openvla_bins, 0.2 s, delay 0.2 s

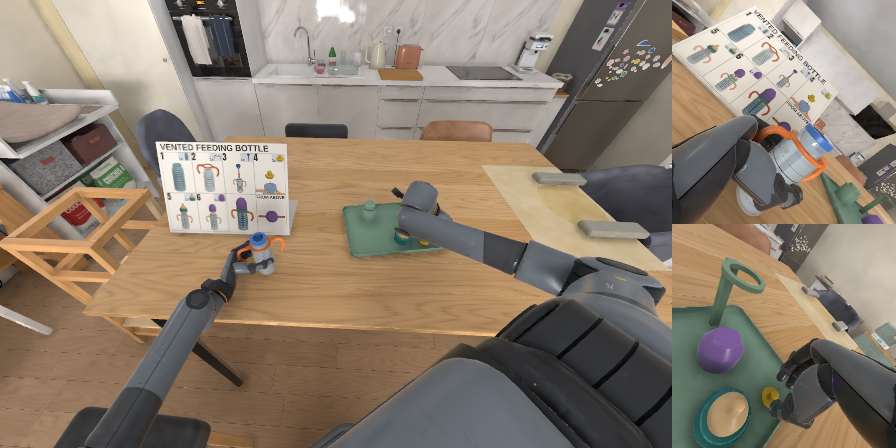R 294 32 778, 0 72 70, 89 -31 32, 26, tips 17 25 124, 25 68 125, 6 68 125, -13 41 67. L -207 84 700, 85 -27 45, 51 61 -61, 47, tips 17 -13 124, 26 -76 125, 6 -77 125, -15 -79 121. Head -30 45. Camera 620, 0 -71 -70

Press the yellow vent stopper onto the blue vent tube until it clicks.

128 130 131 128 128 128 36 128 129 128 128 126 128 128 126 128 128 128 128 128 128 128 128 128 128 85 128 128 128 128 128 128 128 128 128 128 128 128 128 128
